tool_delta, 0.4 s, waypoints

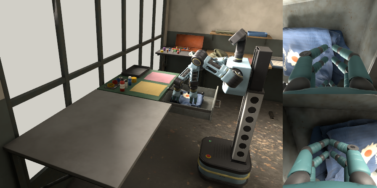R 342 854 1812, 4 94 34, 39 -33 86, 0, tips 19 -7 129, 19 4 127, -19 7 129, -19 -9 129. L 489 836 1743, 18 94 28, -34 32 -88, 8, tips 18 12 131, 19 -12 131, -19 -12 131, -19 12 131. Base. Camera 1512, 1 40 91, 100 -3 0

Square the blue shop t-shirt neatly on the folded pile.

R500500500t500510496i500486492m500481490r500519490 L500500496500500500515t500507500i500492500m500492500r500508500 B500500500
